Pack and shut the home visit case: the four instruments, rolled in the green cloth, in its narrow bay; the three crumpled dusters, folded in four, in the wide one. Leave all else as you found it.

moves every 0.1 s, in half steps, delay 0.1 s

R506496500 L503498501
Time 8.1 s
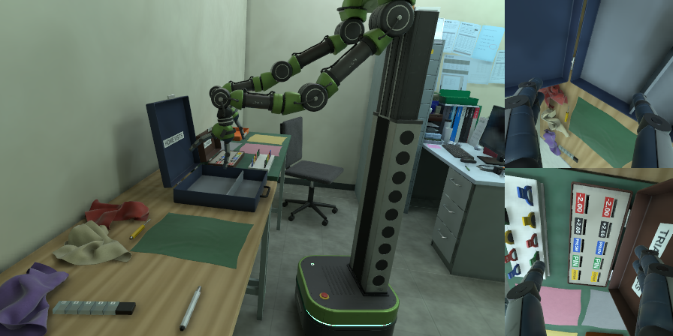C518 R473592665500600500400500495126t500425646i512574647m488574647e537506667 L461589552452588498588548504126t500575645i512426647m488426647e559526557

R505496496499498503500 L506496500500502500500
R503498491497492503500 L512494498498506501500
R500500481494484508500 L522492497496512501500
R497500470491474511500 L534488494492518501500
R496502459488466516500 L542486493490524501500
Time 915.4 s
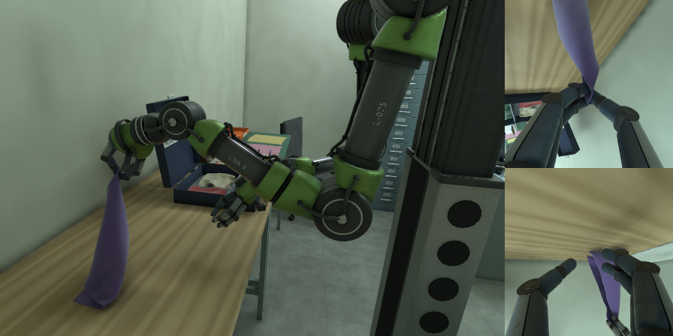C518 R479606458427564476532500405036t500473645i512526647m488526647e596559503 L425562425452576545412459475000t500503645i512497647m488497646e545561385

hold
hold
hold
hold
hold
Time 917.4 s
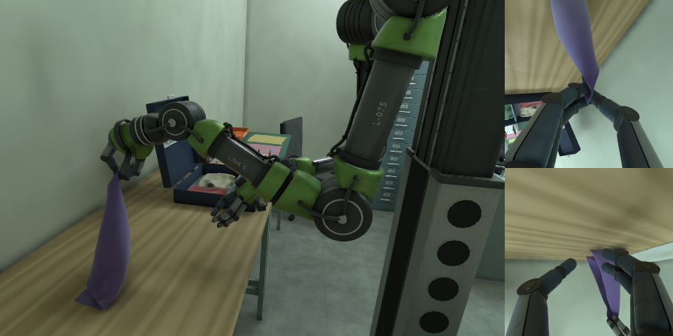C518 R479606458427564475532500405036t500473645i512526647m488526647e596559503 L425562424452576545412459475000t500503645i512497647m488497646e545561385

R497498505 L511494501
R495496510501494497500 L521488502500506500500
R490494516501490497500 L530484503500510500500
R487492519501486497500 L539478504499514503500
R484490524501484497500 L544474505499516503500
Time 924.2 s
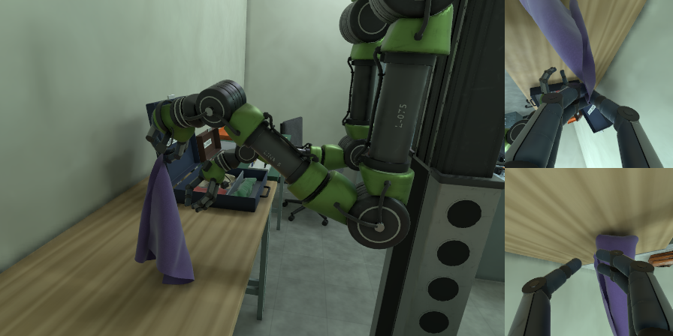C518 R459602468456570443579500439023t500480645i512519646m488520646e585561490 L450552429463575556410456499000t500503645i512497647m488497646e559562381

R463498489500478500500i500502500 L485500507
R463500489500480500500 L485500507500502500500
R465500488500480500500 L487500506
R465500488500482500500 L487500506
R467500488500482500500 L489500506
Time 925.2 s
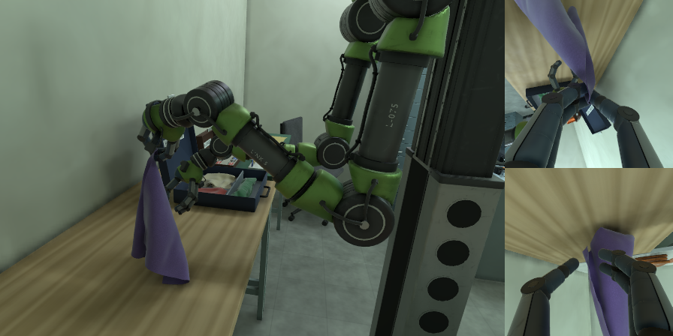C518 R446602464471570434592500460028t500477646i512522647m488522647e565561491 L445552431464575556410456500000t500503645i512497647m488497646e554562383

hold
hold
hold
hold
hold
hold
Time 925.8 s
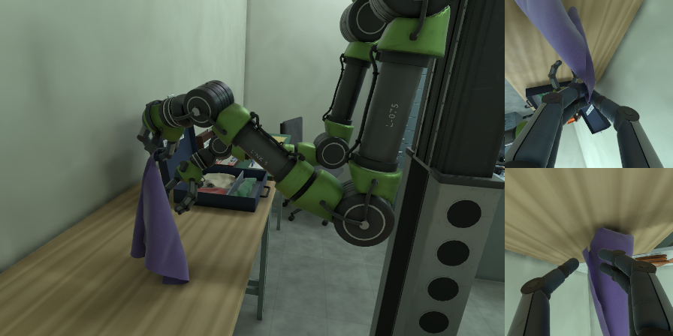C518 R446602464472570434592500460028t500477646i512522647m488522647e564561491 L445552431464574556410456500000t500503645i512497647m488497646e554562383

hold
hold
hold
hold
hold
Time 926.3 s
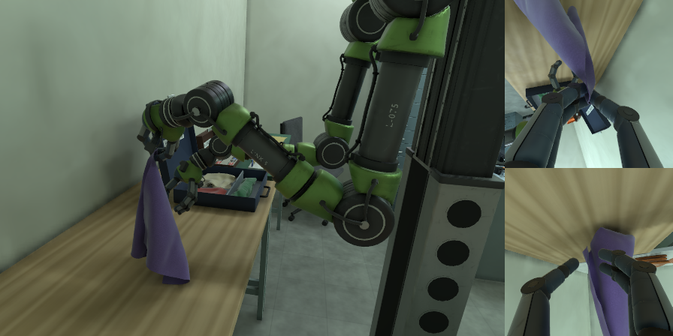C518 R446602464472570434592500460028t500477646i512522647m488522647e564561491 L445552431464574556410456500000t500503645i512497647m488497646e554562383

hold
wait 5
R501500497t500501500m500499500
R498504494499504503500t500505498i500497499m500496499
R496508489499506503500t500503500i500498500m500497500
R495514483497510503500t500506498i500496499m500496499
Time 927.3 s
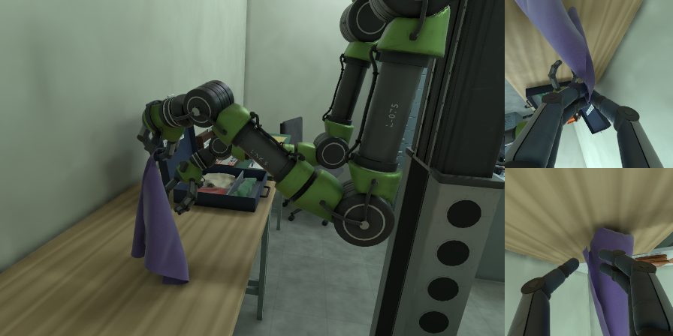C518 R446603463471570434592500460027t500478646i512522647m488521647e564561491 L445552431464574556410456500000t500503645i512497647m488497646e554562383

R493518477496512501500t500500501i500499500m500499500
R492522473496516501500m500501500
R490524474496516501500
R489524472495518504500t500499500m500501500
R489524472495518504500
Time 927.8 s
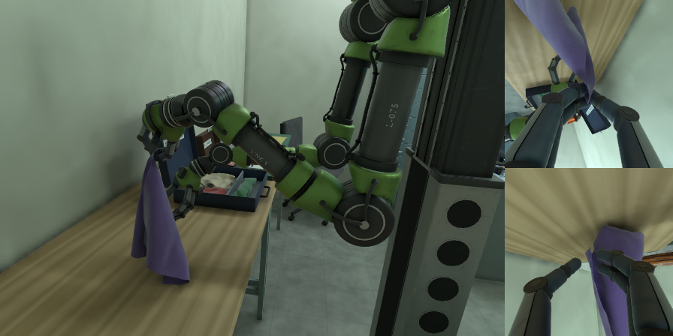C518 R444606459465568435588500452022t500480646i512519646m488519646e565561490 L445552431464574556410456500000t500503645i512497647m488497646e554562383

R488524470495518504500
R490522474497516503500
R491518478497514503500
R495514483499510503500
R496508487499508503500
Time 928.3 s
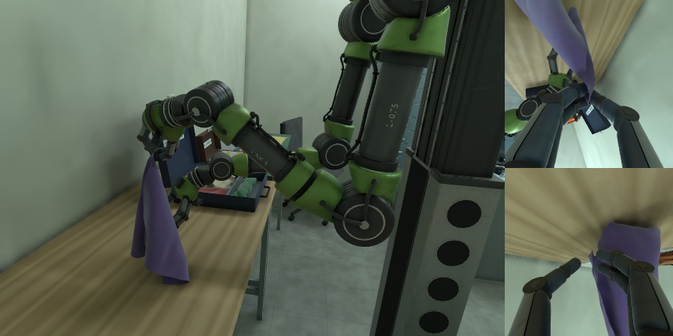C518 R441611454456565438582500442022t500480645i512519646m488519646e564561489 L445552431464574556410456500000t500503645i512497647m488497646e554562383

L503498501
hold
hold
hold
hold
hold
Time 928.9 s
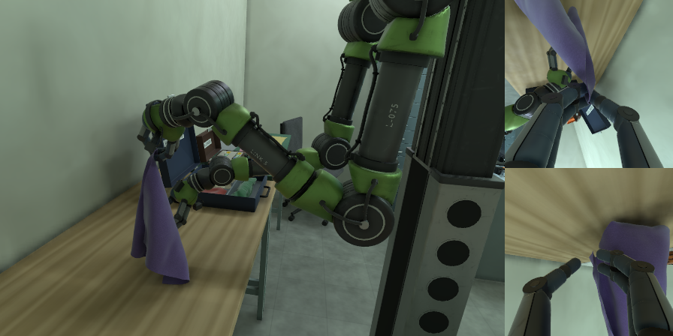C518 R440613452453564439580500439022t500480645i512519646m488519646e564561488 L445552431464574556410456500000t500503645i512497647m488497646e554562383

R501500502
hold
hold
R503498501
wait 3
R501500497
R499500496
R498502492
R494502489
R493506485
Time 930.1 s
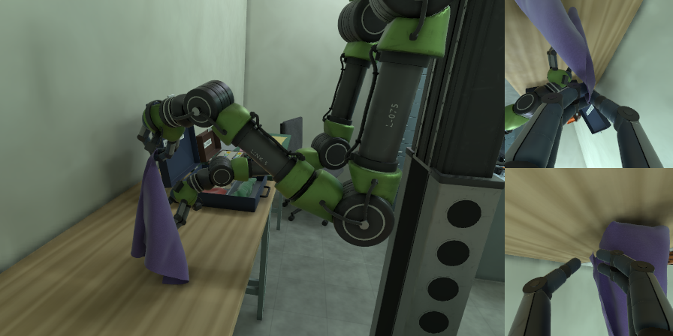C518 R440613452453564439580500439022t500480645i512519646m488519646e564561488 L445552431464574556410456500000t500503645i512497647m488497646e554562383

R490506482
R491508480
R490508480
R491508480
R490504480
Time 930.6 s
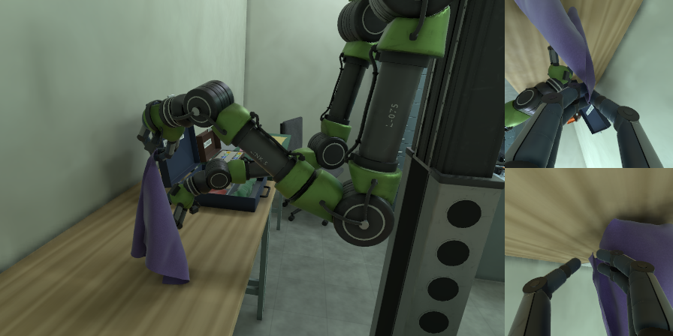C518 R438615449453564439580500439022t500480645i512519646m488519646e561560487 L445552431464574556410456500000t500503645i512497647m488497646e554562383

R490504480
R488502481
R488502481
R488500481
R488500483
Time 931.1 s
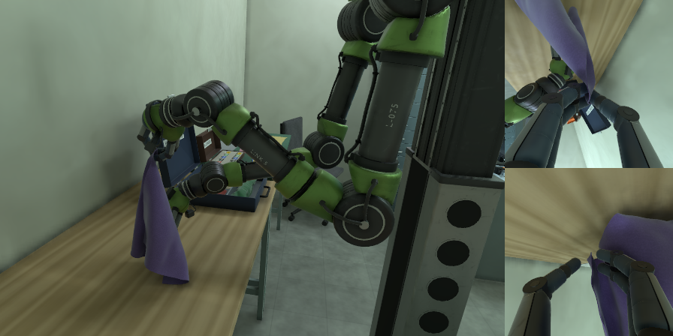C518 R435616445453564439580501439022t500480645i512519646m488519646e557559486 L445552431464574556410456500000t500503645i512497647m488497646e554562383

R489500485
R492500488
R495498491
hold
hold
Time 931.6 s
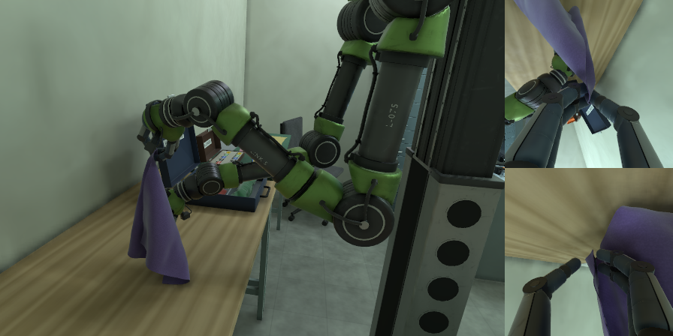C518 R432616442453564439580501439022t500480645i512519646m488519646e554559485 L445552431464574556410456500000t500503645i512497647m488497646e554562383

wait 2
R500500500
R499500498
R499498496
R498498494
R498498494
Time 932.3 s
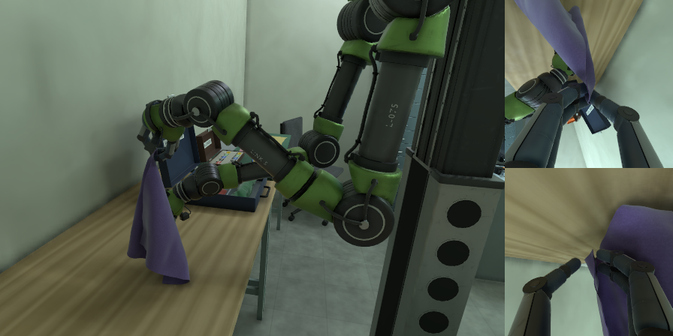C518 R432616441453564439580500439022t500480645i512519646m488519646e553558484 L445552431464574556410456500000t500503645i512497647m488497646e554562383

R498498494
hold
hold
hold
hold
